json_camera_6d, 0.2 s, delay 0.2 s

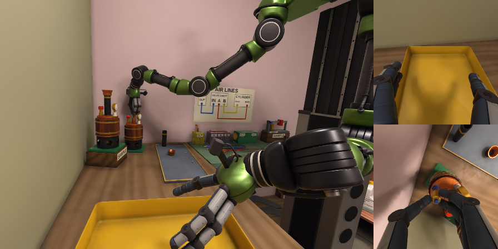R -316 -75 1094, -5 98 17, 71 15 -69, 12, tips 0 -16 145, 12 14 147, -12 11 147. L -10 156 326, -85 53 1, -9 -16 98, 126, tips 0 75 145, 12 -74 147, -12 -74 147. Base. Camera 361, 6 -98 -18
{"right": {"position": [-0.316, -0.075, 1.094], "rotation": [0.704, -0.084, 0.705, 0.708, 0.155, -0.689], "gripper": 0.012, "thumb": [0.000, -0.016, 0.145], "index": [0.012, 0.014, 0.147], "middle": [-0.012, 0.011, 0.147]}, "left": {"position": [-0.010, 0.156, 0.326], "rotation": [-0.522, -0.834, -0.179, -0.089, -0.155, 0.984], "gripper": 0.126, "thumb": [0.000, 0.075, 0.145], "index": [0.012, -0.074, 0.147], "middle": [-0.012, -0.074, 0.147]}, "base": [0.000, 0.000, 0.000]}

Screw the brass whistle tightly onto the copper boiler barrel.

{"right": {"position": [-0.317, -0.067, 1.096], "rotation": [0.715, -0.082, 0.695, 0.697, 0.166, -0.698], "gripper": 0.005, "thumb": [0.000, -0.012, 0.144], "index": [0.012, 0.009, 0.145], "middle": [-0.012, 0.007, 0.145]}, "left": {"position": [-0.010, 0.156, 0.326], "rotation": [-0.523, -0.833, -0.179, -0.089, -0.155, 0.984], "gripper": 0.126, "thumb": [0.000, 0.075, 0.145], "index": [0.012, -0.074, 0.147], "middle": [-0.012, -0.074, 0.147]}, "base": [0.000, 0.000, 0.000]}
